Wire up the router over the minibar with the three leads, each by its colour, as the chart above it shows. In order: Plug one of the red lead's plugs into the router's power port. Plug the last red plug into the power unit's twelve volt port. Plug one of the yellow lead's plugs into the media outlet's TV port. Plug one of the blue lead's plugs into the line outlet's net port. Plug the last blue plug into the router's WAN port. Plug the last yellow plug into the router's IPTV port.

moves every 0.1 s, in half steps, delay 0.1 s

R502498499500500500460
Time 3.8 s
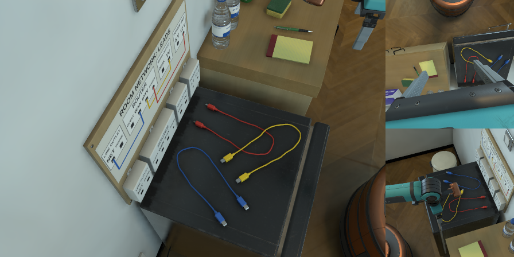C561 R591656401500600500473500404110

R490504497500500500460
R477516494501500502460
R449536489502502506460
R424556485505504511474
R404572482508506519500
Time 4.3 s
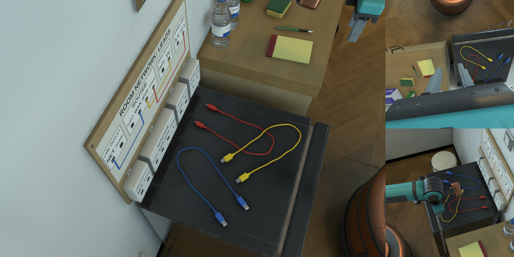C561 R585660400498600501472500404034

R391582481510508525500
R387586479513510530500
R385586478514510534500
R382588478515512536500
R382588478516512537500
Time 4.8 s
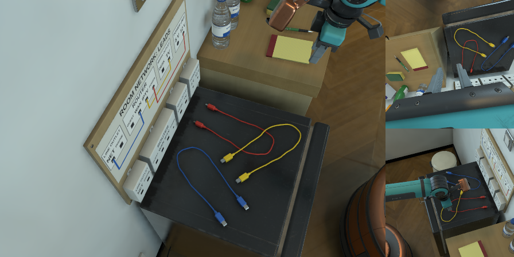C561 R566674397484598508467502406034

R382588478516512537500
R382588478516510537500
R382588478515510536500
R382588478515510536500
R382588478515512536500
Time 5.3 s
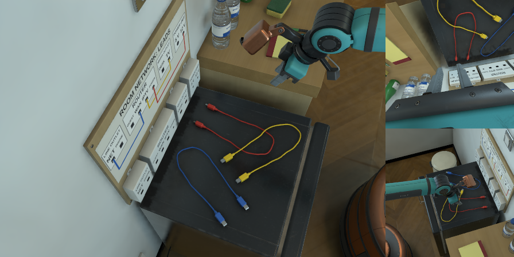C561 R544691393463591520459504409034

R382588478516512537500
R382588478516512537500
R383588479516510537500
R386584480515510536500
R391582481513508532500
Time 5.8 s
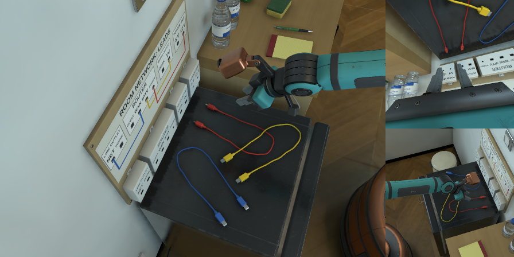C561 R521708390446578533451503413034

R396578480511508529500
R400580482509506523500
R409580485507504517500
R429572493504502512500
R453554499
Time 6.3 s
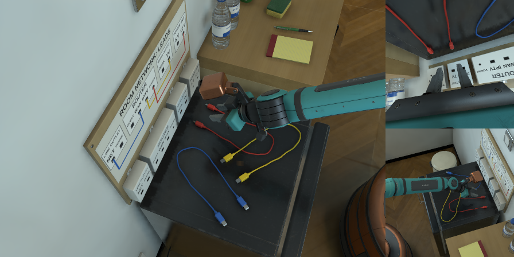C561 R502724387437566541446501416034

R474532501
hold
hold
hold
hold
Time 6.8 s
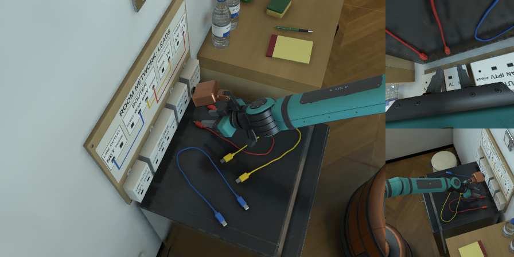C561 R497730387435564541446500416034

hold
hold
R503496500
R503494500
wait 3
R490516507
R477536516500498500500
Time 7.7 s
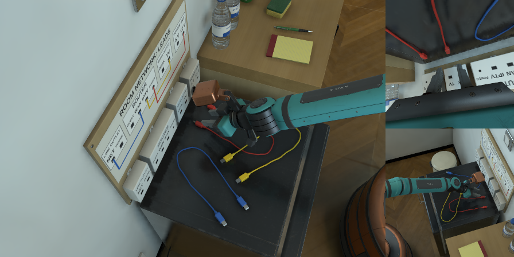C561 R498729387435564541446500416034

R466562524
R460578526
R466574521
R478560513
R489536508
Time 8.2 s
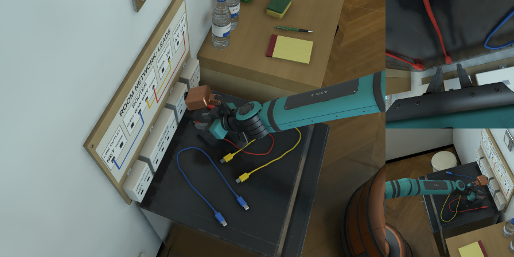C561 R491742392435565540447500415034

hold
hold
hold
hold
R503498500500500500466
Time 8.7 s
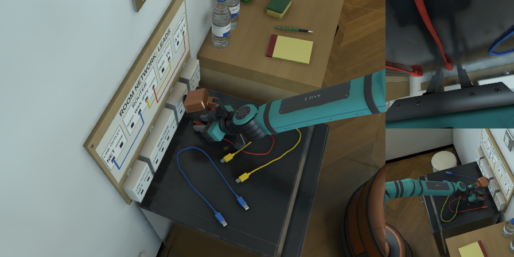C561 R490745392435564540447500415034

hold
hold
hold
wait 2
R502476499
R500450497501498502500
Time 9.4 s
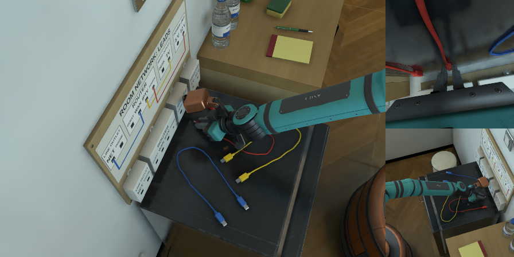C561 R490745392435564540447500415013

R499414491501492502500
R495392479500486500500
R486396451500480500500
R475414422501476502500
R462446407501476502500
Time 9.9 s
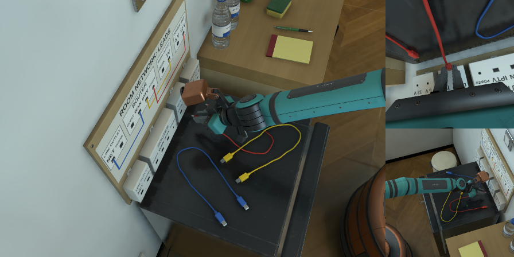C561 R489728387432564535454500411013

R455472407500480500500
R454488434500486500500
R459496463
R472498485
hold
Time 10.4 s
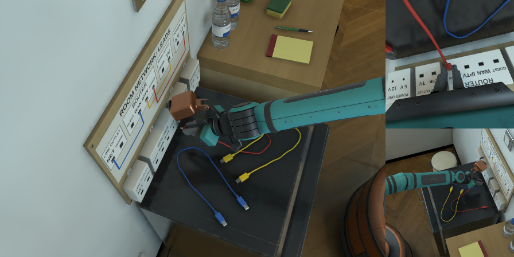C561 R480725375429564529463501407013

hold
R498496501
hold
hold
hold
hold
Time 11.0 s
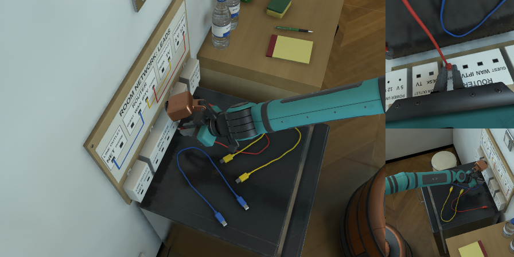C561 R479725375429564529463500407013

R500498500
R497498502499500498500
R491496504
R489496505
R489496505
R489496505
R489496505
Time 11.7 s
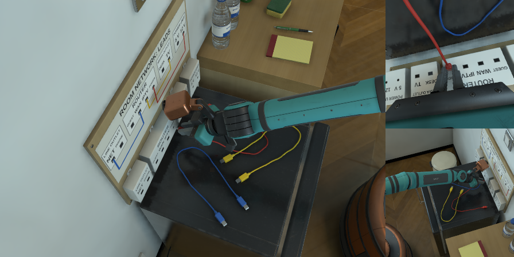C561 R478725376429565528463500407013

R487496506
R487498506
R489498505
R487498506
R485498506
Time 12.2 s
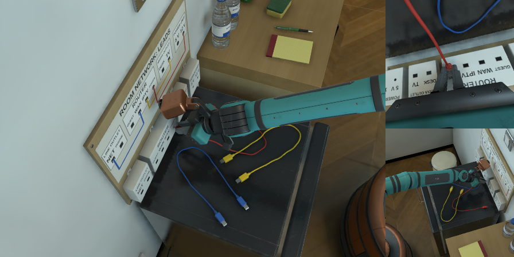C561 R476725376430565528463500407013

R483496507
R481496508
R481496508
hold
hold
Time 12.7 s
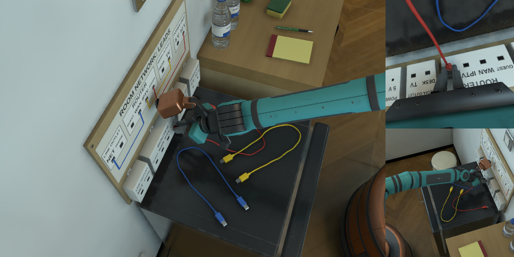C561 R474725377430566528463500407013

hold
R497496502
R504496499
R506496498
hold
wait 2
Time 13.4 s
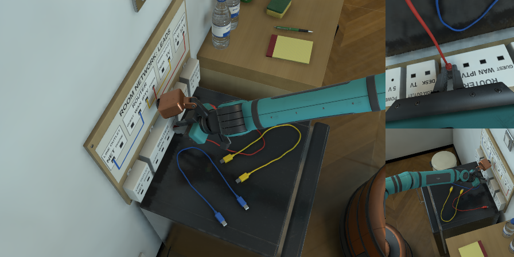C561 R474725377429565528463500407013

R504496499500500500519
hold
hold
hold
R503498500
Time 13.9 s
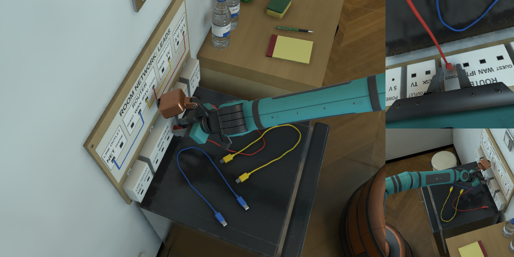C561 R475725377429565528463500407032

hold
hold
R513484498
R527470496500500500503
R553456507500502500500
R578452524500504500500
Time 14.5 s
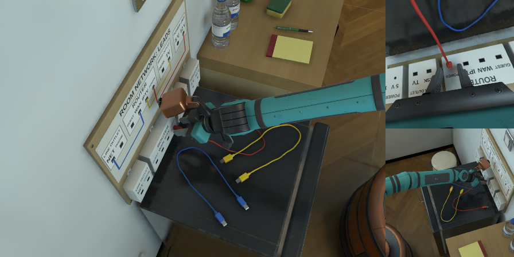C561 R477722377429565529463500407035

R595460548501508502500
R603474570501512502500
R603490584500516500500
R601500593500518500500
R598514595500518500500
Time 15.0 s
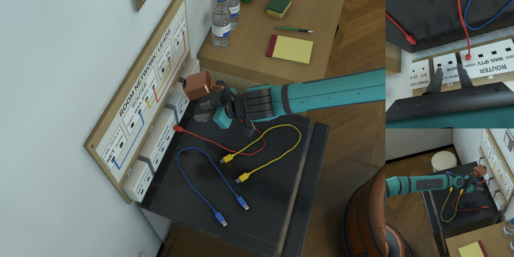C561 R494718387431564533457500410035

R591526595500518500500
R572546582500514500500
R549560563500510500500
R526558540
R510548522
